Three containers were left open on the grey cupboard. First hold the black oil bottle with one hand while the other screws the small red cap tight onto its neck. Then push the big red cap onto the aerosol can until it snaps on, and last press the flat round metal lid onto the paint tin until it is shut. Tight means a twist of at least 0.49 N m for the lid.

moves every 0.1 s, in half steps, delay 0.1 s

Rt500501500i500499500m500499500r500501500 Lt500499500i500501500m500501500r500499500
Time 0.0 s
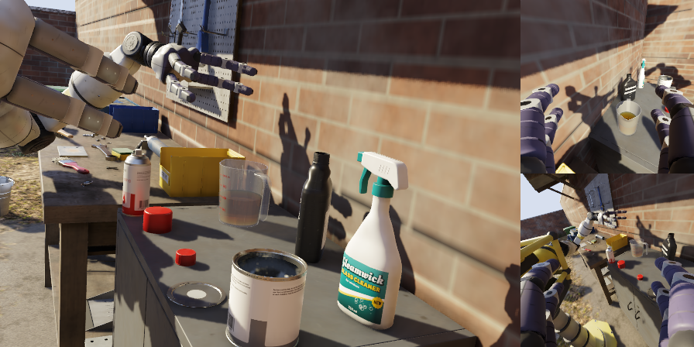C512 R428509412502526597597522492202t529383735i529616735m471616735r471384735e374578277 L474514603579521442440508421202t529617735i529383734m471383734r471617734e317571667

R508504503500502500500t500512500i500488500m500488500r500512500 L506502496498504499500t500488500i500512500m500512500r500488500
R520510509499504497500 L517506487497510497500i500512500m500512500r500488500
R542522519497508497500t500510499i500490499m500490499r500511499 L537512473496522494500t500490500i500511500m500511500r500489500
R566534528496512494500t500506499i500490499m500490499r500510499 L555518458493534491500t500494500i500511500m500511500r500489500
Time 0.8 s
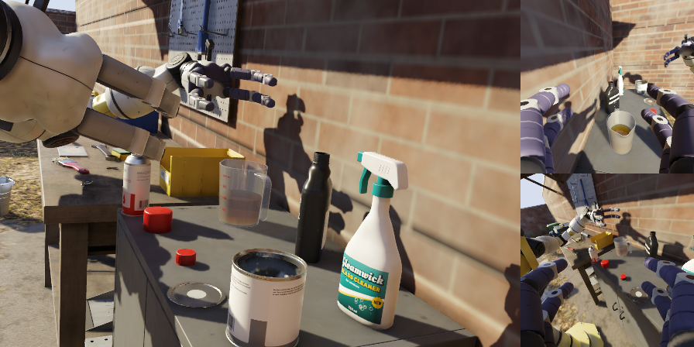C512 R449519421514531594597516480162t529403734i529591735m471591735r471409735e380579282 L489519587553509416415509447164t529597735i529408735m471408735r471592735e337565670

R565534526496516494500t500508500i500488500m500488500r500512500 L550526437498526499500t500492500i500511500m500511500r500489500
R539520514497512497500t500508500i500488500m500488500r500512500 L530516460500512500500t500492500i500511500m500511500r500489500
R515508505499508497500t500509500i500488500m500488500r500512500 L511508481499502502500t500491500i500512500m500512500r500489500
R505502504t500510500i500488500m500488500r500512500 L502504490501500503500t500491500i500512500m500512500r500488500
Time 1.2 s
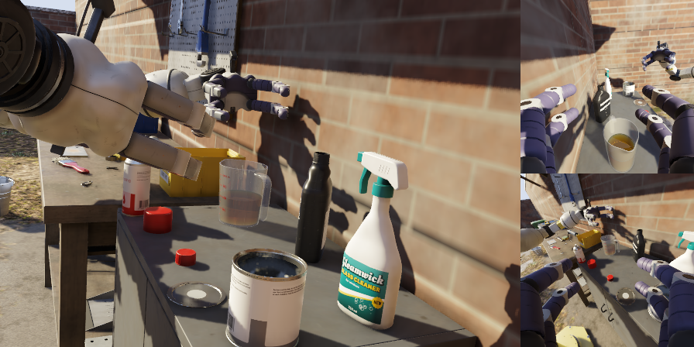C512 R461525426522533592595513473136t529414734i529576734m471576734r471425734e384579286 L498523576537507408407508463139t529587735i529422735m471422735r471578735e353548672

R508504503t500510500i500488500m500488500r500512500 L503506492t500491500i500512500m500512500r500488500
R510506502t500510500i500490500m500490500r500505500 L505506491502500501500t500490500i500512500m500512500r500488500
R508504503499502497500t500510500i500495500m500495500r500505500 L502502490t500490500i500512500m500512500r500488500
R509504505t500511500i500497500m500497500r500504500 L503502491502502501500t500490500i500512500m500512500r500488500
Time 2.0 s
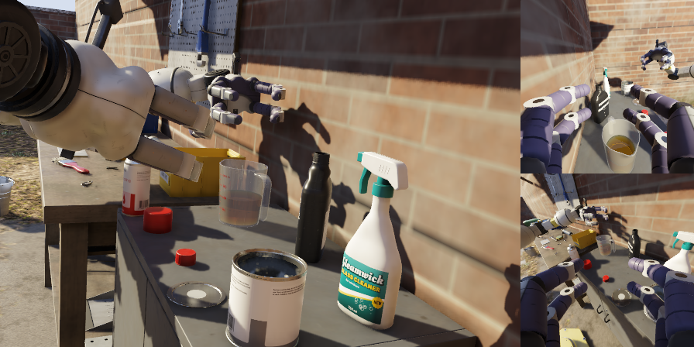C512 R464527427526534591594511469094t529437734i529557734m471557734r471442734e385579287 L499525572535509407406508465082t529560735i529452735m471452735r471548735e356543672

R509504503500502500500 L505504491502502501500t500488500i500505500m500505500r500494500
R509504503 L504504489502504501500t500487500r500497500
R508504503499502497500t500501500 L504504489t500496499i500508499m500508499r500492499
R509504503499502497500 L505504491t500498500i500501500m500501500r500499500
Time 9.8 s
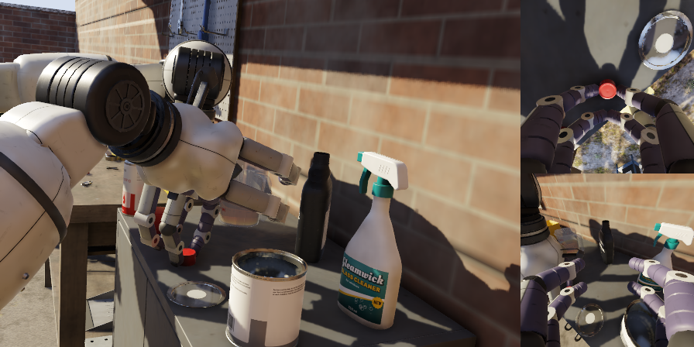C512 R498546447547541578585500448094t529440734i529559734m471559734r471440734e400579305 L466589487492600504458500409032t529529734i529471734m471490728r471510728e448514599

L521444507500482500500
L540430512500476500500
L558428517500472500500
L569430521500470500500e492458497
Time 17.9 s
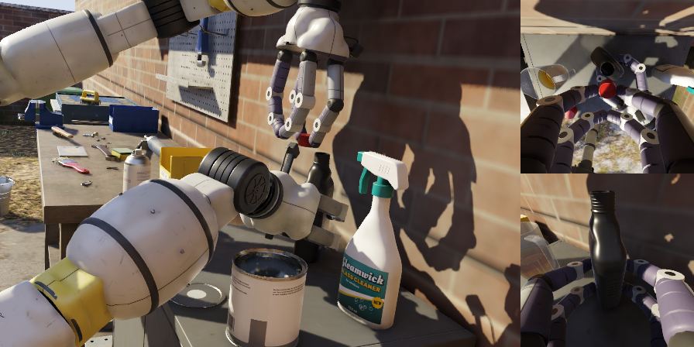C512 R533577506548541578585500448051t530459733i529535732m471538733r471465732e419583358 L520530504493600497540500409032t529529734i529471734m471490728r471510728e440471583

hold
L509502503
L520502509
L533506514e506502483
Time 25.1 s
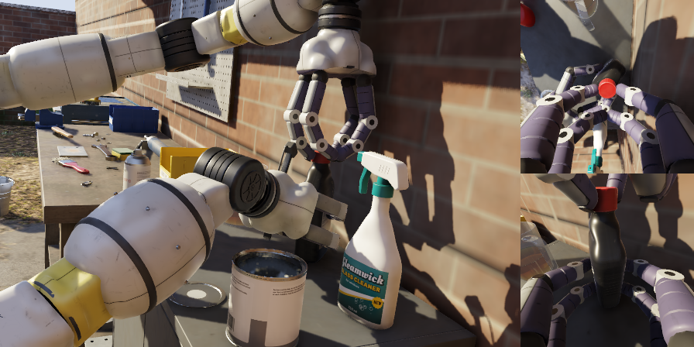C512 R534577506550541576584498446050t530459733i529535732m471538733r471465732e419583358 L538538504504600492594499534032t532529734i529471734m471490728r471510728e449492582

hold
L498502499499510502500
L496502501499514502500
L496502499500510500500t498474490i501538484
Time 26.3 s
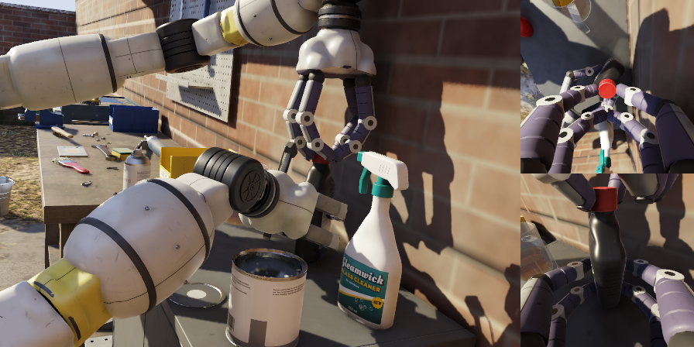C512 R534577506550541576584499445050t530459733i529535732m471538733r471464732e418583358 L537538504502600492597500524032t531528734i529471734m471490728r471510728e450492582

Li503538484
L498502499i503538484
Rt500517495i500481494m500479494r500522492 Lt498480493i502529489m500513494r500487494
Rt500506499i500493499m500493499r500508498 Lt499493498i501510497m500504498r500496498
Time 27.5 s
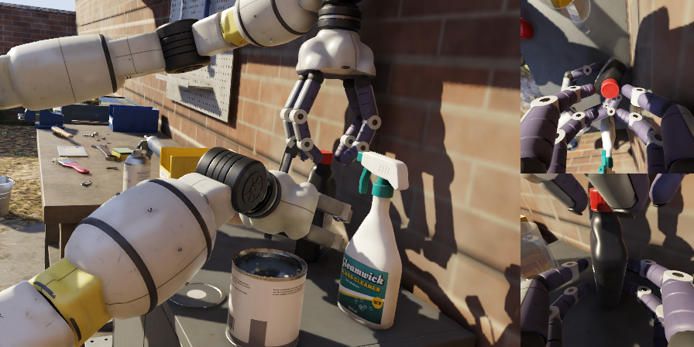C512 R533577506549541577585499447078t530448734i529552734m471552734r471449734e419583358 L537538504502600492597500522056t530543734i529462735m471467733r471533733e450493582

R486480480m500504500r500495500 L499480502500476494500t500520500i500476500m500473501r500527501
R473460463t500498500m500502500 L494466506499456491500t500516500e482474527
R459444449500498500500 L488460510496438488500m500488500e477470541
R445438446497494501500 L483462524492428487500e471476557
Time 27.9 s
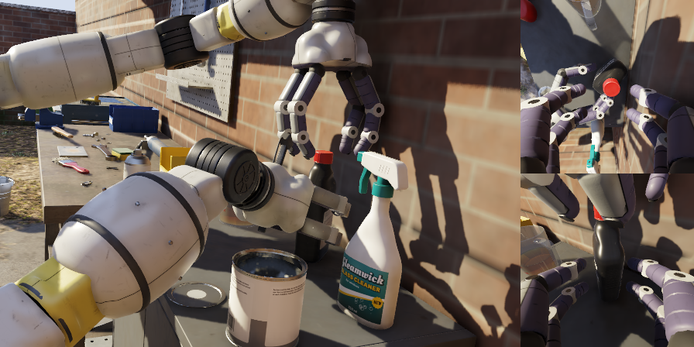C512 R529570500550540577584499446087t530444735i529556735m471556735r471443734e418583353 L537534505509599493589495546097t530562735i529440735m471440735r471560735e448490585

R435442457497492503500 L477472534491428488500r500502500
R424450470497488503500 L473482545489426490500
R411458487497484503500 L469486550487428489500
R404472506494482504500 L466486552485428488500e459494572
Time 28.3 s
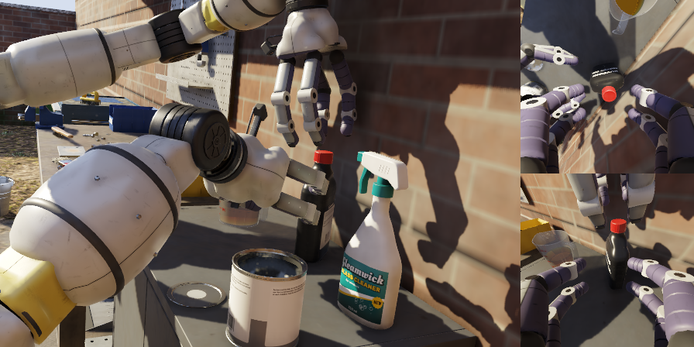C512 R514559491545542579587498451088t530443735i529557735m471556735r471443734e417580341 L532528512523597496549492587100t530563734i529438735m471438735r471562735e441486598

R405486523494480506500 L466490552484430490500e460492562
R405500538494480506500 L468490552482430491500e462496558
R408508548494478504500 L468490552479430493500e465502555
R414516554492478504500e507502528 L469488550477430492500e465502551
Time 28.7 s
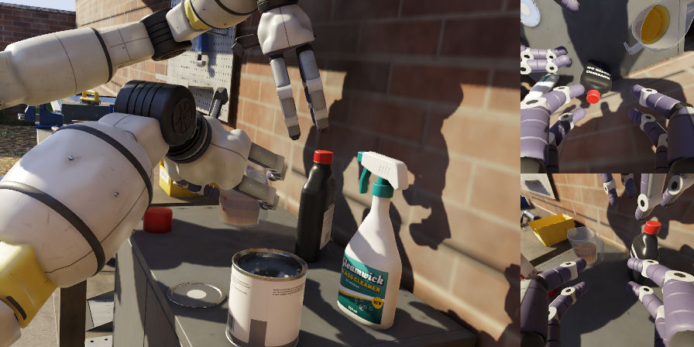C512 R493557496535546582592499462088t530443735i529557735m471556735r471443734e417578337 L525525524535594499496502600100t530563734i529438735m471438735r471563735e432485613

R416518555492478504500 L469490550478430490500e465506549
R416520557492480504500 L467492550476432489500e464506547
R415518559494480504500 L468490552474432489500e462504546
R416518557492480504500 L468490552472434490500e465508545
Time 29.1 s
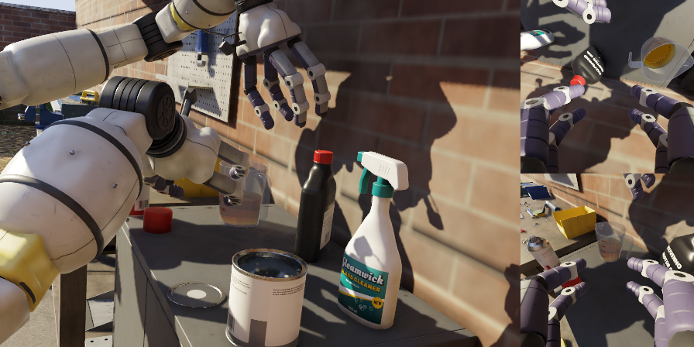C512 R474560508523550583597498475088t530443735i529557735m471556735r471443734e418579343 L519523535544590503447523582100t530563734i529438735m471438735r471563735e424486625

R418518555493480502500 L469488550470434489500e462510546
R421516554495480502500 L469490550471436487500
R421518552495482502500 L467490550469436487500
R444512537495486502500 L469490550467438486500
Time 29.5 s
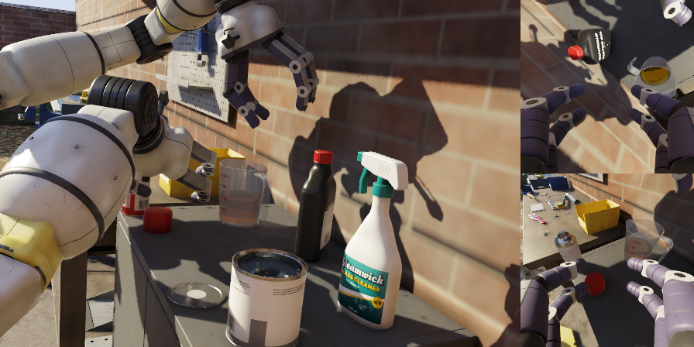C512 R456565520511554584599499488088t530443735i529557735m471556735r471443734e420579351 L512520546551586507419545538100t530563734i529438735m471438735r471563735e415489635

R464508523497490501500 L469490550465438485500
R484502509 L468490552463436484500e455516541
L466490552461438484500e453516541
L466490552462440482500e453522542
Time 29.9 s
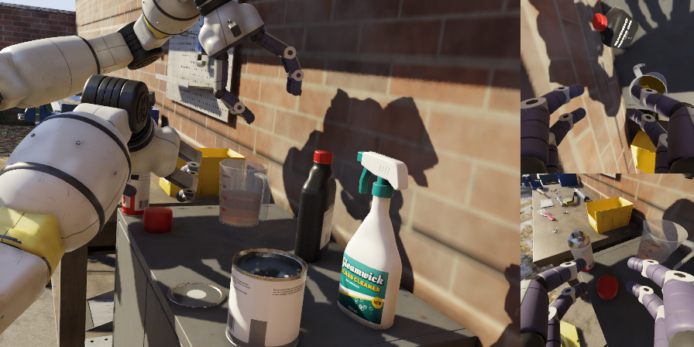C512 R449566525506555583600498494088t530443735i529557735m471556735r471443734e420578355 L506518557558581509421559483100t530563734i529438735m471438735r471563735e406494645

R502500501 L469492550460442481500
L469492550458444481500
L469492550458444481500
L469492550459446479500
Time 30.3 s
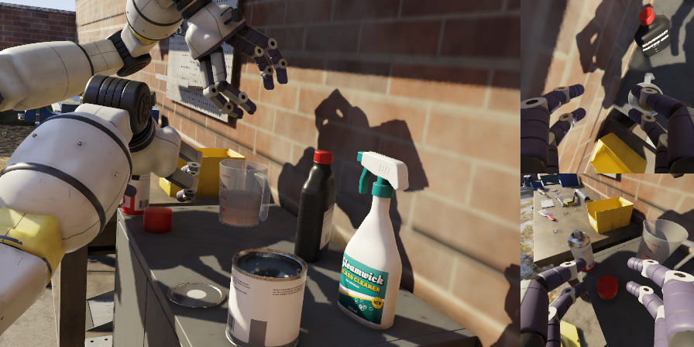C512 R449566525506555583600499494088t530443735i529557735m471556735r471443734e420578355 L499516569566574512449556434100t530563735i529438735m471438735r471563735e396500654

L469490550457446478500
L466492552456448475500
L469492550454450475500
L470492549454452475500
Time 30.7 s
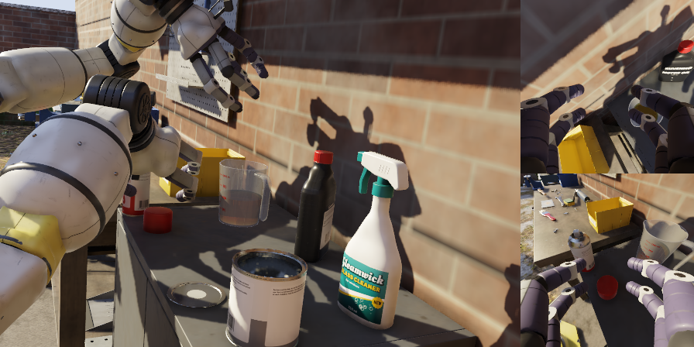C512 R449566525506555583600499494088t530443735i529557735m471556735r471443734e420578355 L492513580574565517492533406100t530563734i529438735m471438735r471563735e385507661

L472490547458456476500
L479494535468468482500
L486498522479478488500
L494500511491490495500
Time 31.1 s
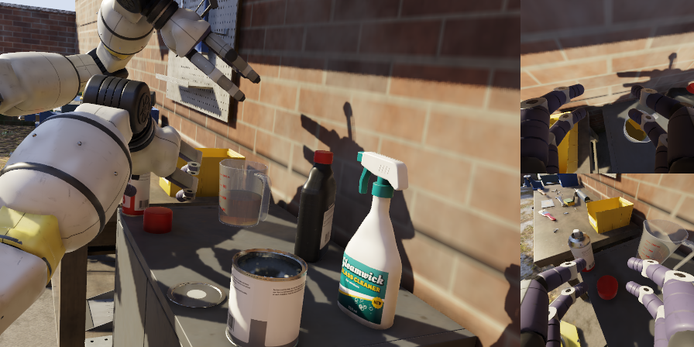C512 R449566525506555583600499494088t530443735i529557735m471556735r471443734e420578355 L487511589579558520523502403100t530563735i529438735m471438735r471563735e375514667

hold
hold
R501510504497498501500
R501522509497498503500t500505500i500495500m500495500r500505500
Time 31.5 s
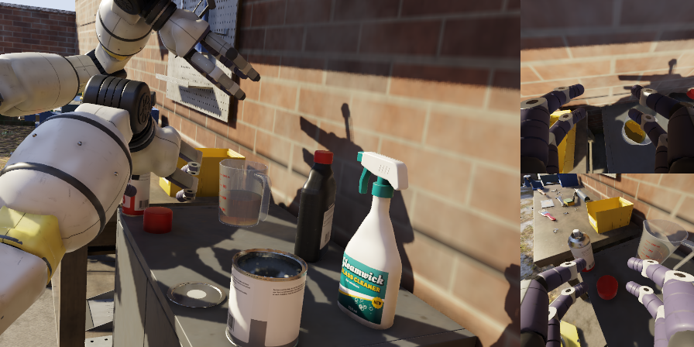C512 R449566525506556583600499494088t530443735i529557735m471556735r471443734e420578355 L487511590579557521526500403100t530563735i529438735m471438735r471563735e374515667

R502540518 L500500500
R502554524t500505500i500495500m500495500r500505500
R502554524t500503499i500496499m500496499r500504499
R501550522t500508498i500489498m500489498r500511498
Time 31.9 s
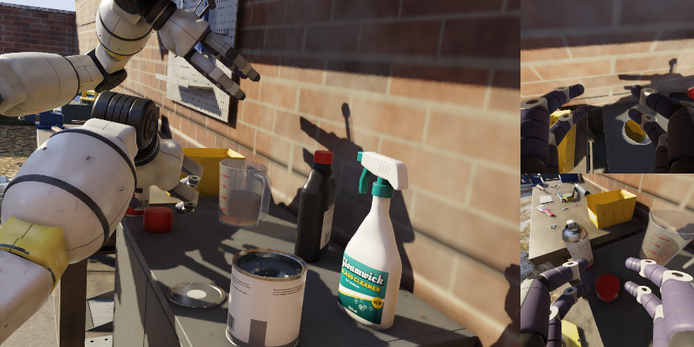C512 R450575529504557582600500495078t530448735i529552735m471552735r471448734e420581358 L486511590579557521526500403100t530563734i529438735m471438735r471563735e374515667

R500538517t500501500i500499500m500499500r500501500e489526513
R500528513500500500500t500498501m500503501r500498501
Ri500505501m500505501
R499504502
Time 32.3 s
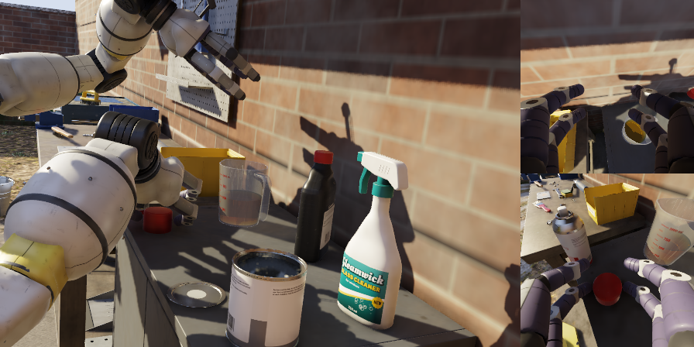C512 R450583532504557582600500495073t530450735i529549734m471549734r471451734e418586360 L486511590579557521526500403100t530563734i529438735m471438735r471563735e374515667

hold
R500500500t500506500i500494500m500494500r500506500
Rt500512500i500488500m500488500r500512500
Rt500512500i500488500m500488500r500512500
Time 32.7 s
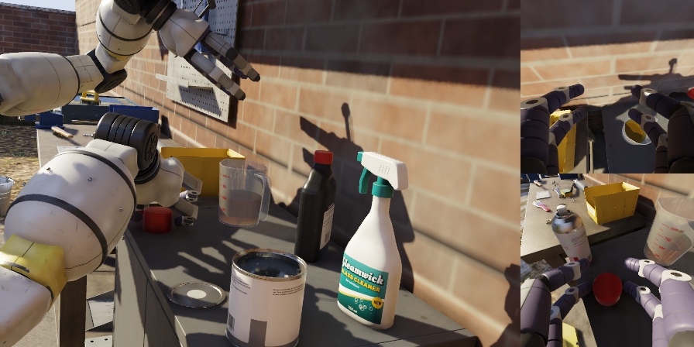C512 R450583532504557582600500495069t530453735i529547734m471547735r471453734e417586361 L486511590579557521526500403100t530563735i529438735m471438735r471563735e374515667

Rt500500499i500501500m500499500r500499500
Rt500502498i500496498m500492497r500508497
Rt500511496i500483494m500479493r500521493
Rt500522493i500468489m500466488r500534488
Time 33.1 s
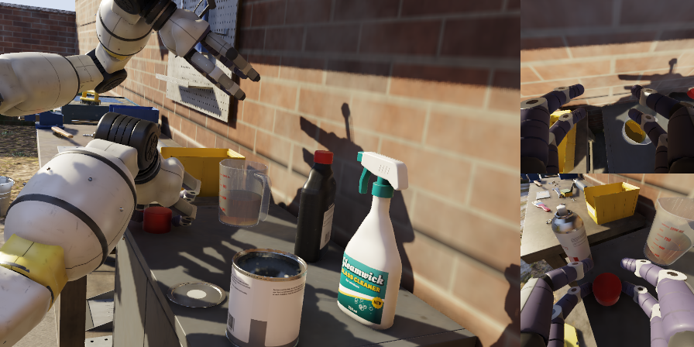C512 R450583532504557582600500495053t530461733i529539733m471542734r471457734e418586360 L486511590579557521526500403100t530563735i529438735m471438735r471563735e374515667

Rt500519494i500472490m500465488r500536488
Rt500510497i500485495
Rt500501500i500499500m500469490r500531490
Rt500494502i500508504m500475493r500525493
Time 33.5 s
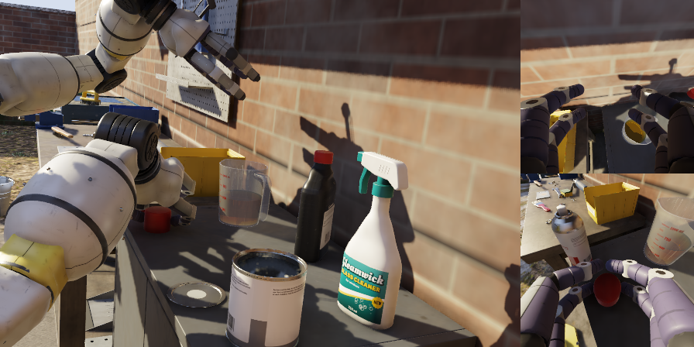C512 R450583532504557582600500495002t530482727i529509723m471540733r471461733e417586360 L486511590579557521526500403100t530563735i529438735m471438735r471563735e374515667

Rt500483507i500526511m500495502r500505502
Ri500523510m500494502
Rr500507502
Rm500491499r500509500
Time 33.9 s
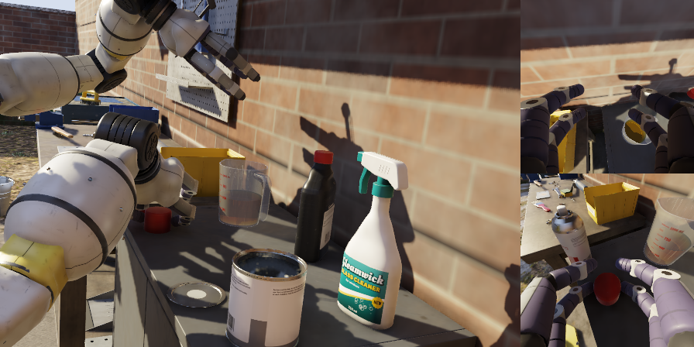C512 R450583532504557582600500495042t530466734i529533734m471541736r471459736e417586360 L486511590579557521526500403100t530563734i529438735m471438735r471563735e374515667

Rm500489499r500511499
R500500500m500488498r500512498
R500486500m500486497r500513497
R500466500500502500500m500485496r500514496
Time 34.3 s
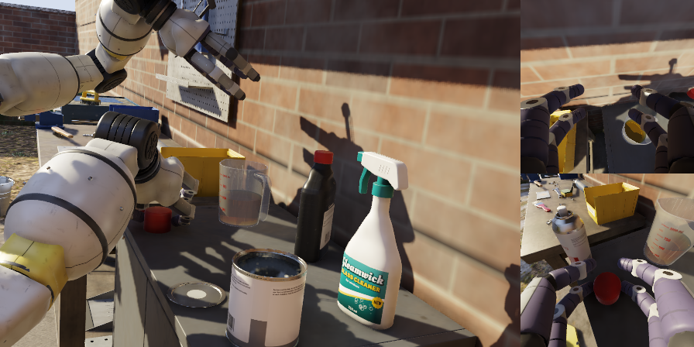C512 R450583532504557582600500495045t530465734i529535735m471542737r471459737e418586360 L486511590579557521526500403100t530563735i529438735m471438735r471563735e374515667

R499434502500504500500m500484496r500515496
R497412503500504500500m500483495r500516495
R495396509500504500500m500482495r500517495
R490398516500506500500m500481495r500518495e525438530
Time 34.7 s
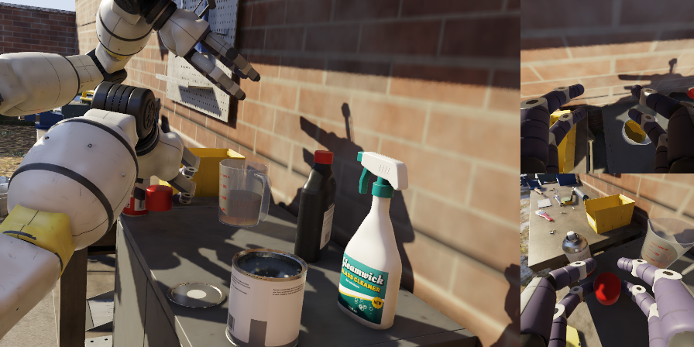C512 R449567533506556582600501493045t530465734i529535735m471541736r471459736e421578362 L486511590579557521526500403100t530563734i529438735m471438735r471563735e374515667

R482400527500506500500m500481494r500519494e524438540
R471406538500506500500m500480494r500520494e521436552
R462420552501506498500m500479493r500521493e517440559
R453434566501506498500m500478493r500521493e512446568
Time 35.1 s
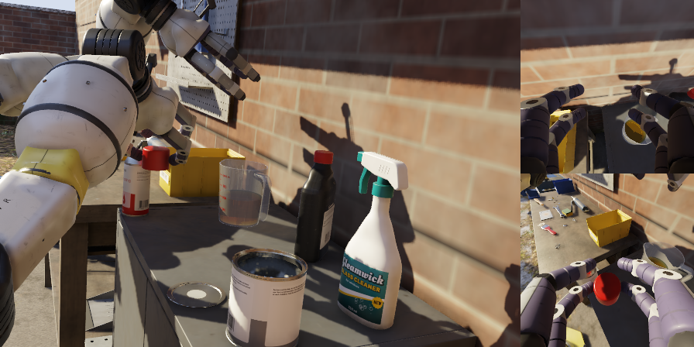C512 R445546539509557582599501488045t530465734i529535735m471540736r471460736e426564370 L487511590579557522526501403100t530563735i529438735m471438735r471563735e374515667

R445456576501506498500m500477493r500522493e506458572
R446476574501506498500m500477493r500523493e500472570
R458490557503504499500m500476493r500524493
R472496537m500475492r500525493
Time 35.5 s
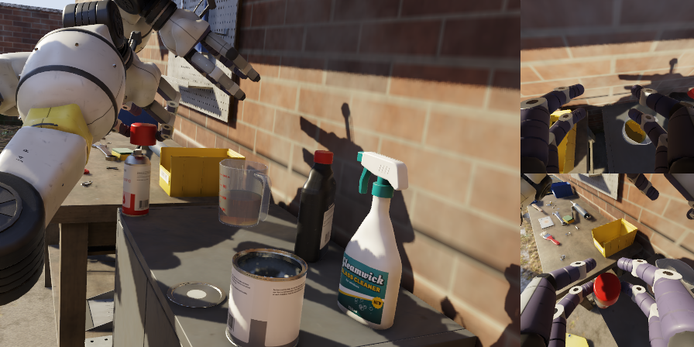C512 R434538555513558581599500484045t530465734i529535735m471540735r471460735e428554386 L486511590579558522526501403100t530563735i529438735m471438735r471563735e374515667

R488498517m500474492
R496500505503500499500r500526493
Rm500473492r500527492
Rm500472491r500528492
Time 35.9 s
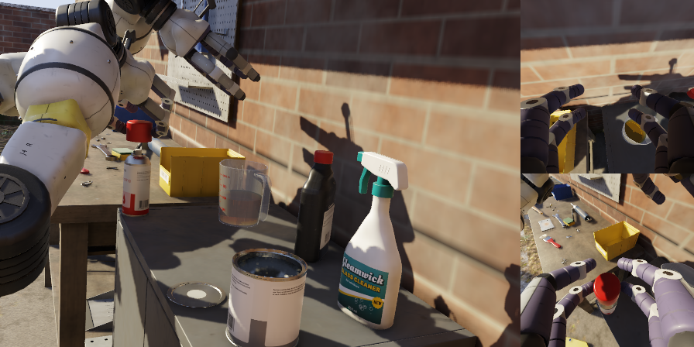C512 R431537558514557581599500483045t530465734i529535735m471539735r471460735e428552391 L487511590579557521526500403100t530563734i529438735m471438735r471563735e374515667

hold
Rm500471491r500529491
Rm500470491r500530491
Rm500470490r500531491
Rm500469490r500532490
Rm500468490r500532490
R500502500m500468489r500533490
R500514500m500467489
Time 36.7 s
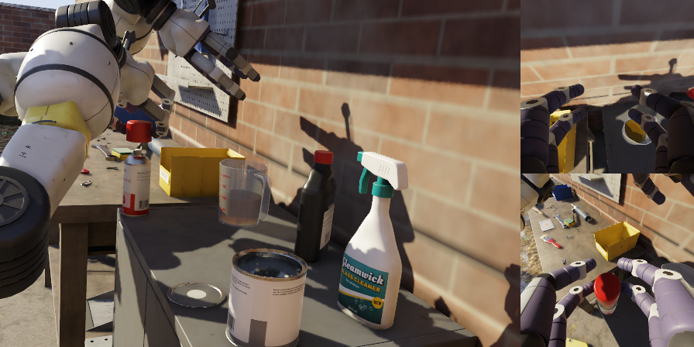C512 R431537558514556581599500483045t530465734i529535735m471539735r471461735e428553390 L486511590579557521526500403100t530563735i529438735m471438735r471563735e374515667

R500526500m500466489r500534489
R500540500
R501546498m500465488r500535489
R501542498m500464488r500535489
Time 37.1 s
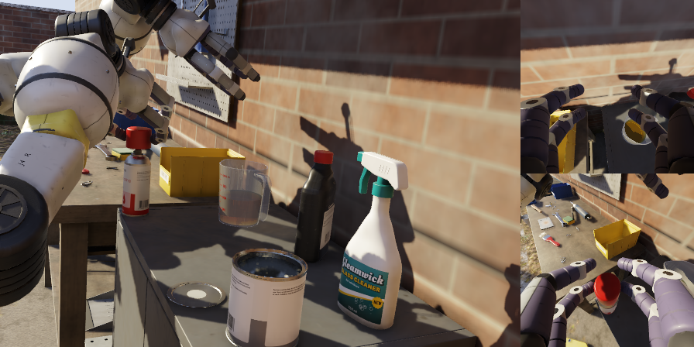C512 R431543558514557581599500483045t530465734i529535735m471539735r471461735e427556389 L486511590579557521526500403100t530563735i529438735m471438735r471563735e374515667

R500536500r500536488
R499526502m500463487r500537487 L500500500500498500500
R498522499m500462487r500538487
R499520497m500461486r500539486 L500500500
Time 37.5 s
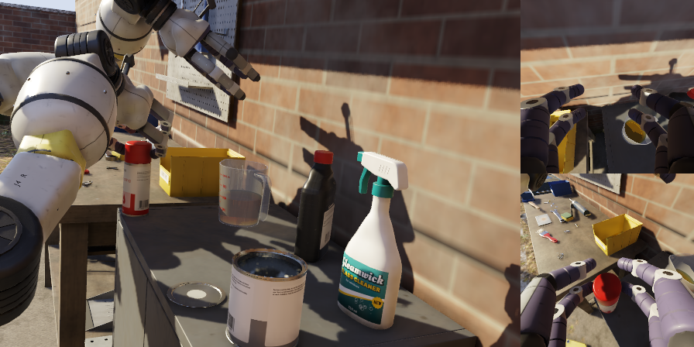C512 R431550558514556582599500483045t530465734i529535735m471540735r471460735e426561387 L486511590579557522526500404100t530563734i529438735m471438735r471563735e374515667

R500528500m500460486r500540486e495518502
R502532501m500458486r500541486
R502536501m500457485r500541485
R502536501m500456485r500542485
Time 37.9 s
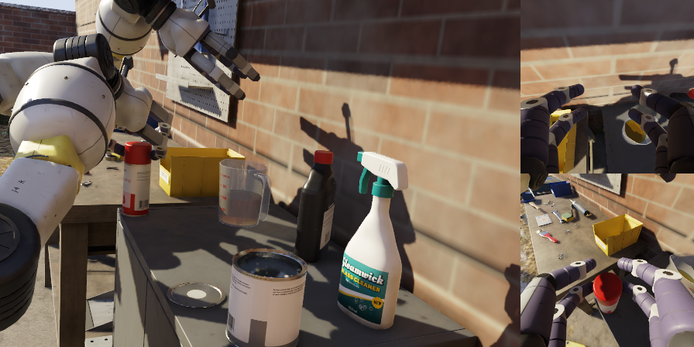C512 R431551558514555582599500483045t530465734i529535735m471541735r471460735e426563387 L486511590579557522527500404100t530563734i529438735m471438735r471563735e374515667

R502536501m500455484r500543484
Rm500453484
Rm500452483r500545483
R502532501t500493500i500508500m500459485r500538485
R502520501t500489500i500512500m500463486r500533486
R503508499t500494501i500506500m500460485r500536486
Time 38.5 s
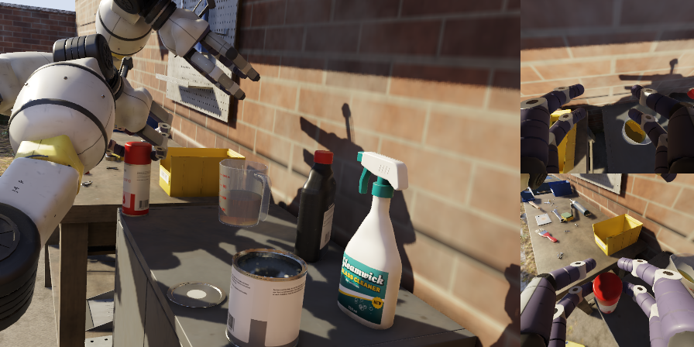C512 R431551558514556582599499483048t530463734i529537735m471542735r471459735e426563387 L486511590579557522527500404100t530563735i529438735m471438735r471563735e374515667

R501506498t500489500i500511500m500471488r500527489
Rm500474489r500525490
R498506499t500493500m500476491r500524491
Rm500478492r500522492
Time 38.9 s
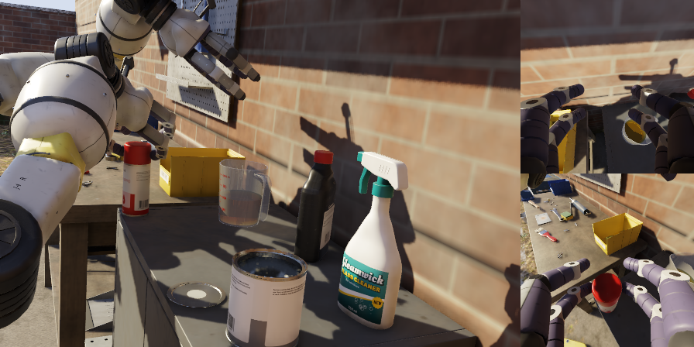C512 R431551558514556581599499483075t530449734i529550735m471541732r471457733e426562387 L486511590579557522527500404100t530563735i529438735m471438735r471563735e374515667

R500504500m500480494r500520494
Rm500482495r500518495
Rm500484496r500516496
Rm500486497r500514497
Rm500488498r500513497
Rm500490499r500511498
Rm500492499r500509499
Rm500494500r500507499
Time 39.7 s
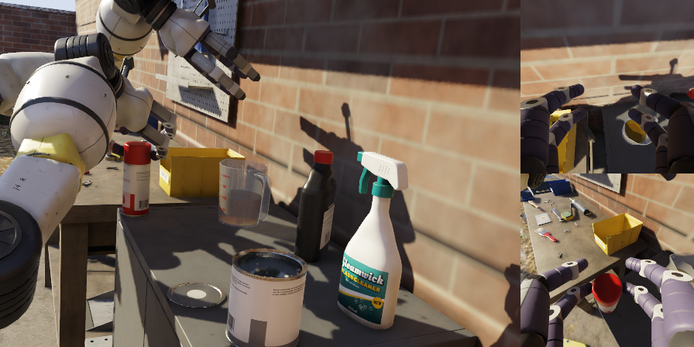C512 R431551558514556581599499483080t530447735i529552735m471542732r471457732e426562387 L486511590579557522527500404100t530563734i529438735m471438735r471563735e374515667

Rm500496500r500505500
Rm500497500r500503500
Rm500499500r500501500
Rm500501500r500500501
Rm500502501r500498501
Rm500503501r500497501
